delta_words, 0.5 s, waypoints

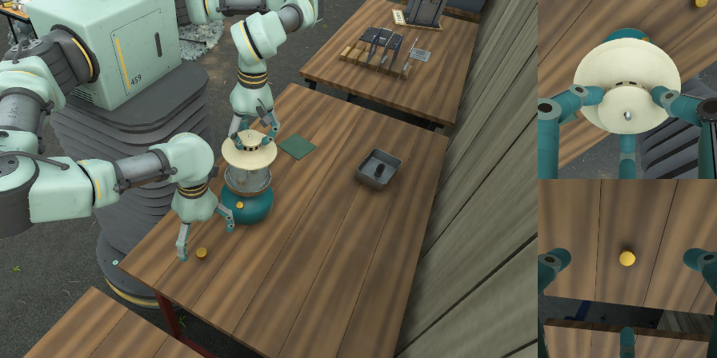R -111 672 448, 0 100 0, 66 0 -76, 122, tips 0 -69 147, 60 34 146, -60 34 146. L -5 533 625, 0 100 0, -64 0 -77, 54, tips 0 35 147, 30 -17 146, -31 -18 146. Base. Camera 790, 5 73 68, 100 -7 0

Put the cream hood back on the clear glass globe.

R right 1 down 5 close 19t500511500i490495500m509495500 L down 4 tipaway 0 close 15t500488497i488509496m514508496 B500500500
